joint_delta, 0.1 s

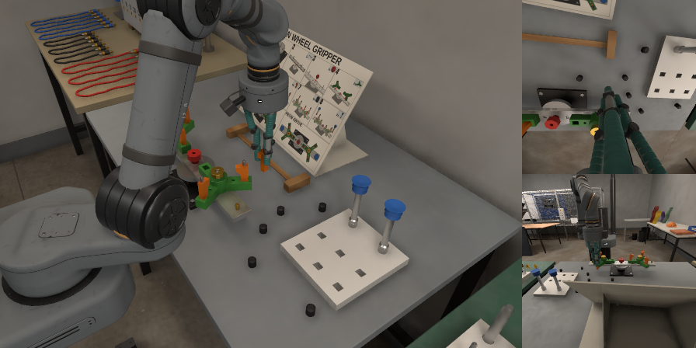R joints 25 -51 21 101 -18 67 -39, 523 89 986, 1 0 -100, 73 -68 1, 15. Torso joints 744. Base. Camera 108 -520 1523, 43 65 -63, 83 -56 0

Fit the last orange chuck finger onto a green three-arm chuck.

R485453469524495515316492 B500500500
